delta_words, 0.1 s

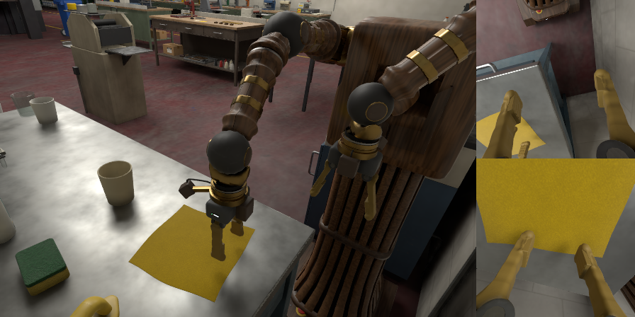R -2 443 407, 1 100 2, 50 -2 87, 58. L 230 370 456, 0 100 0, 80 0 -60, 100. Camera 1335, 2 52 85, 100 -4 0

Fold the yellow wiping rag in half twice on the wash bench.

R left 5 down 13 near 11 tipnear 1 ccw 5 L right 0 tipaway 0
